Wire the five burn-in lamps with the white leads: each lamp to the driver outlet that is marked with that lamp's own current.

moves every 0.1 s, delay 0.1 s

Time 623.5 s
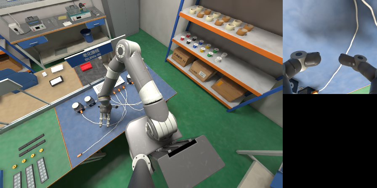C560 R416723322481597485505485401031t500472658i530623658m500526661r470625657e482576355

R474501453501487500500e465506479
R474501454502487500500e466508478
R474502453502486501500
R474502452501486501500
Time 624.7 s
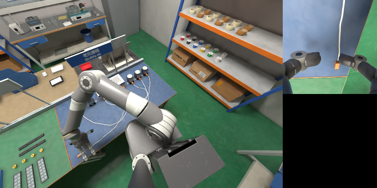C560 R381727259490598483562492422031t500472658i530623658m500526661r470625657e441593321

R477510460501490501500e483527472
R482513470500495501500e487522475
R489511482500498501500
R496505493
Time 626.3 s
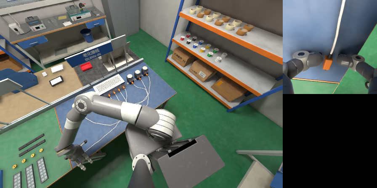C560 R370744241491598483574495433023t500476657i530618663m500522659r470620661e432613304

Rt500501500i500501500m500498500r500499500
Rt500502499i500495504m500497499r500495504
Ri500494505r500493506
Rt500502499i500493505m500497499r500493505
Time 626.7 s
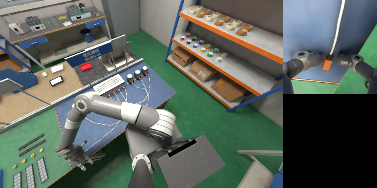C560 R370744241491598483574495433021t500476657i530622660m500520659r470621659e432613304

Rt500502500i500492506r500492506
Rt500502501i500506494m500499501r500508494
Rt500504501m500497501
Rt500504501
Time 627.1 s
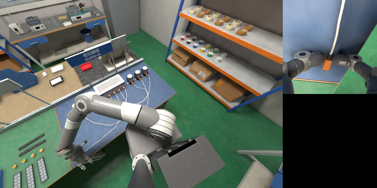C560 R370744241491598483574495433016t500478657i530615664m500518659r470616664e432613304

Rt500504501m500496501
Rt500504500i500502499m500496500
Rt500499500m500499500
Rt500501499i500498502m500497498r500499501
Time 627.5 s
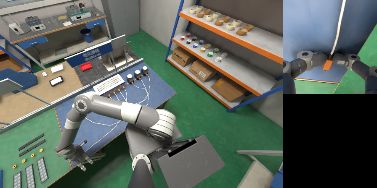C560 R370744241491598483574495433010t500482658i530625656m500515660r470623658e432612304

Ri500493506r500496504
Rt500502499i500493506r500494505
Ri500492506
Ri500492506r500496503
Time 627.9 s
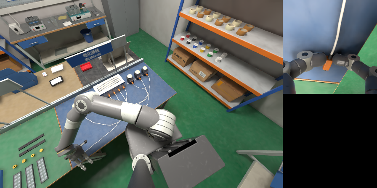C560 R370744241491598483574495433010t500482658i530619661m500515660r470619662e432613304

Ri500493505r500497502
R500498500t500502499m500496499r500497502
R500486502499503499500t500504498i500495503m500493497r500496503
R501473505499506499500t500507497i500492505m500490495r500492505
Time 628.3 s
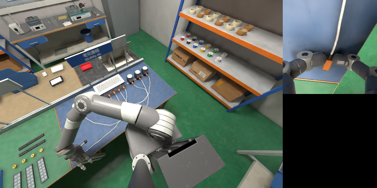C560 R370743241491598483574495433010t500482658i530612667m500514660r470615665e432612304

R502469516499510500500t500507496i500492505m500489494r500492505
R504471526498515499500t500507497i500492505m500491495r500492505
R505477534498517498500t500508496i500492505m500488494r500492505
R506483538498517499500t500509495i500492504m500486492r500492505e516482529
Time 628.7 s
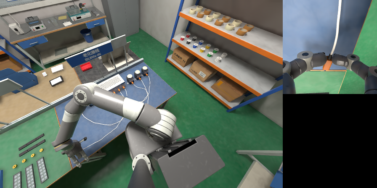C560 R371731249489598483560493420008t500482658i530603672m500514659r470606671e435601311

R506488540498517499500t500511494m500484491r500493503e517485529
R506491541497518499500t500512493m500482489r500496502e517487527
R506494541497518499500t500513492i500498501m500480487r500497501
R506497541498517499500t500514491m500478486r500497501
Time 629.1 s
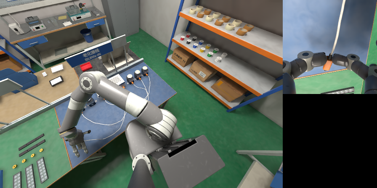C560 R374726267485597482536489407008t500483658i530596676m500514660r470598675e442593323

R505497542498517499500t500515491
R506499542498517500500i500499500r500498501
R505500543498517500500
R504502542498517500500
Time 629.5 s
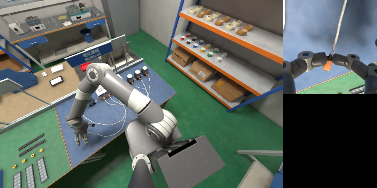C560 R376725286481597484510486402008t500483658i530595676m500514660r470595676e449589332

R504503542498517500500
R504503542498517501500e516499518
R503504542498517501500
R503506542498517501500
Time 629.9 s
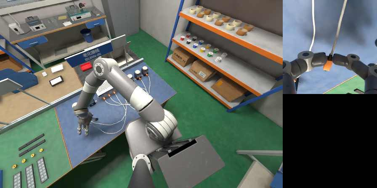C560 R377726305476596486484482403008t500483658i530594676m500514660r470595676e456588340

R501507542498517502500
R501508541498518502500
R501510541498518501500
R499511541499517501500
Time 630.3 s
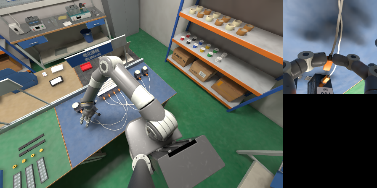C560 R378729323471595490459478412008t500483658i530594676m500514660r470595676e461589346

R497513540499517502500
R495514538499516502500
R493516531499512501500
R492515523500507501500
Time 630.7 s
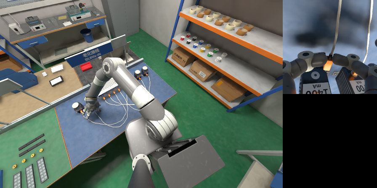C560 R376736341467594495438475425008t500483658i530594676m500514660r470595676e463594349

R495509513501503501500
hold
hold
hold
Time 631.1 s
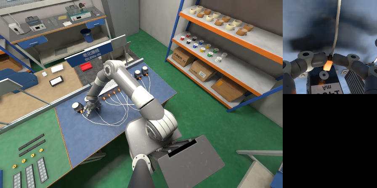C560 R374739345467594497435475428008t500483658i530594676m500514660r470595676e462600350

R496500504499500500500
R493500508
R494500509
R496499506
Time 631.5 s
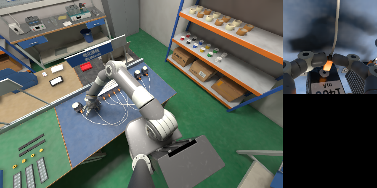C560 R372739347467594496435474428008t500483658i530594676m500514660r470595676e463602351

R497499505
R497499506
R495499507500500500500
R494499508
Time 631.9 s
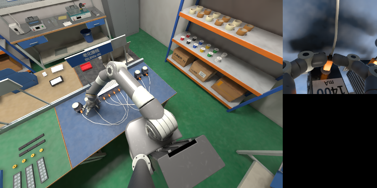C560 R371739349467594496435474428008t500483658i530594676m500514660r470595676e464604352

R493499509
R493499510
R494499509
hold
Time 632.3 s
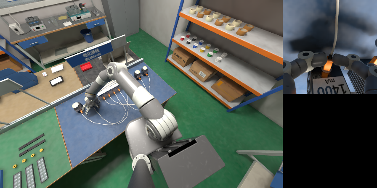C560 R370739351467594496435474428008t500483658i530594676m500514660r470595676e464606353

hold
R497499503
R499499500e502498501
R500499499
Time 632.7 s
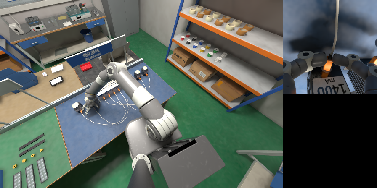C560 R370739351467594496435474428008t500483658i530594676m500514660r470595676e464605353

R501499499
hold
hold
Rt500507496m500488494
Rt500501500m500499500
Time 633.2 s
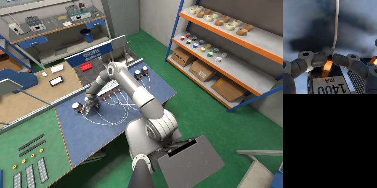C560 R370739350467594496435474428008t500483658i530594676m500514660r470595676e465605353

Rt500498500m500501500
Rt500497500m500503500
Rt500496500m500504500
hold
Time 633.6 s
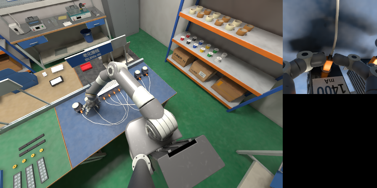C560 R370739350467594496435474428012t500481658i530594676m500516660r470595676e465605353

Ri500507497m500502500r500507497
Ri500516491r500517491
Ri500517491r500520488
Ri500516490r500520486
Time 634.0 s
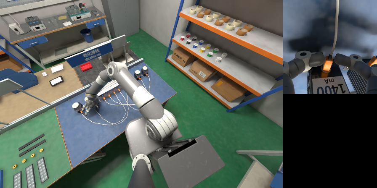C560 R370739350467594496435474428017t500479658i530604671m500518660r470606671e465605353

Ri500514491
Ri500512491r500509492
Ri500509493m500501500r500505496
R504495497t500492500m500509500r500504497
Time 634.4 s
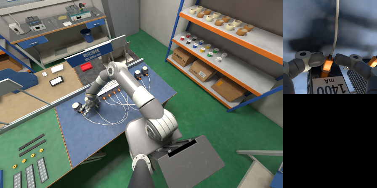C560 R370739350467594496435474428017t500478658i530622660m500518660r470622659e465605353

R510485492t500485500m500517501
R515475485501502498500t500485501
R518469477503504496500m500510501
R519467471504505494500
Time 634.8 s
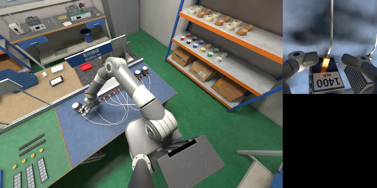C560 R375731345468595498433476429044t500466659i530624658m500533661r470625657e465596351

R519467468504505493500
R521468468504505492500
R522470468504506492500e496462468
R522471467504506492500e498467469
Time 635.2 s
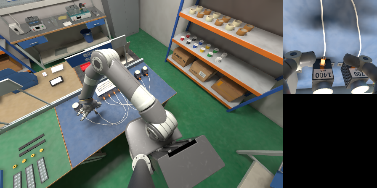C560 R385717332477597506426487434050t500462659i530624657m500535661r470625657e461574337

R522472467504505492500e500470471
R520475471504505493500e502476476
R515479478502504495500e504482483
R510486486501502496500
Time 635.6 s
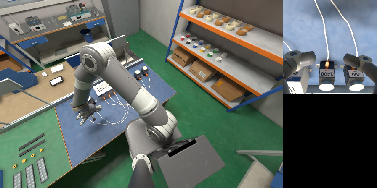C560 R394705320487598514420498440050t500462659i530624657m500535661r470625657e461560324

hold
R501500498
hold
hold
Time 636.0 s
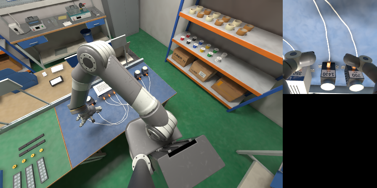C560 R396703317490598514419500441050t500462659i530624657m500535661r470625657e462557321

R500499500
hold
hold
hold
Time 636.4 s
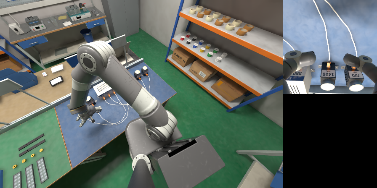C560 R396702317490598514420500441050t500462659i530624657m500535661r470625657e462557321

R500500500
hold
hold
hold
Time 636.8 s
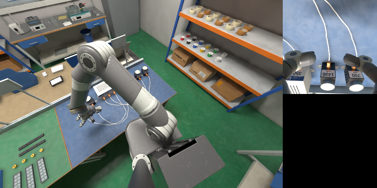C560 R396703317490598514420500441050t500462659i530624657m500535661r470625657e462557321

done
